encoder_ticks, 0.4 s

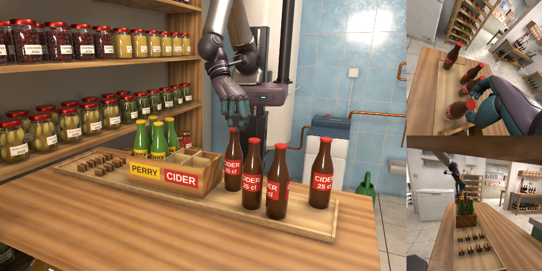R joints 12 38 14 93 40 31 -82, 605 77 206, 0 0 -100, 67 74 0, 32, tips 15 23 124, 24 71 125, 7 70 125, -10 40 66, -21 39 60. Torso joints 765. Camera 1387 251 410, -91 -31 -28, -32 95 0
2184,2477,2202,3108,2502,2405,1119,32,15,23,124,24,71,125,7,70,125,-10,40,66,-21,39,60,765

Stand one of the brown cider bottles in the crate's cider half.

2194,2505,2216,3111,2511,2379,1095,22,15,28,124,24,65,125,7,63,125,-10,40,66,-21,39,59,765
